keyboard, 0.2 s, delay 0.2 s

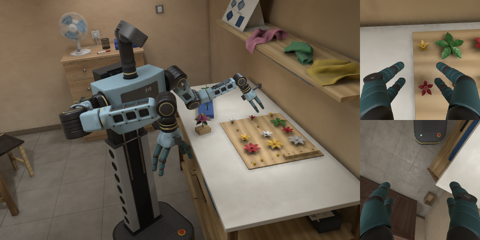R -78 629 845, 0 100 0, 76 0 65, 112, tips 19 -66 131, 19 66 131, -19 66 131, -19 -66 131. L 408 864 1666, 52 85 6, 12 0 -99, 61, tips 19 39 131, 19 -38 131, -19 -39 131, -19 39 131. Base. Camera 956, -4 48 87, 100 8 0

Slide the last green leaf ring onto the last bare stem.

L> d32 f5 s27 q1
